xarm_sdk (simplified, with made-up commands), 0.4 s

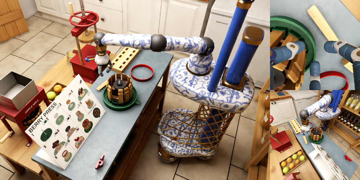R 598 293 159, 2 0 -100, 18 -98 1, 35, tips 0 -27 147, 22 12 146, -21 12 147. Base. Camera -34 1184 1164, 28 -61 -74, -90 -43 1
arm.set_servo_cartesian([598.1, 293.1, 158.9, 179.6, -0.8, 10.3])
arm.set_gripper_position(208)
arm.move_thumb(0.0, -26.6, 146.7)
arm.move_index(21.6, 12.4, 146.4)
arm.move_middle(-21.5, 12.4, 146.6)
base.move(0.0, 0.0, 0.0)

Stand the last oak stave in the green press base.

arm.set_servo_cartesian([614.4, 302.1, 80.4, 179.3, -0.9, 16.3])
arm.set_gripper_position(371)
arm.move_thumb(0.0, -38.7, 146.7)
arm.move_index(34.2, 19.1, 146.4)
arm.move_middle(-34.0, 19.4, 146.6)
base.move(0.0, -0.1, 0.0)
